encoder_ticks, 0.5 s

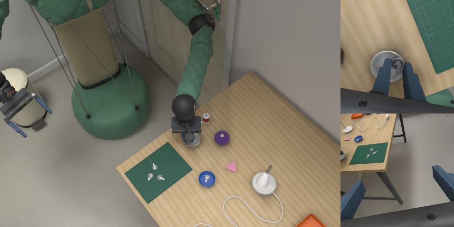R joints 2 36 10 138 -133 74 5, 641 -347 255, 79 33 -51, 37 -93 -3, 110. L joints 49 25 -48 86 -133 99 11, 881 133 51, 11 -2 -99, -49 -87 -4, 19. Torso joints 723. Camera 1488 -155 1347, -49 19 -85, 47 88 -8
2067,2452,2164,3618,535,2895,2109,110,2603,2330,1503,3026,531,3170,2175,19,723

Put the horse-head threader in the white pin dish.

2062,2452,2167,3617,536,2891,2106,110,2614,2323,1498,2976,568,3214,2157,18,725
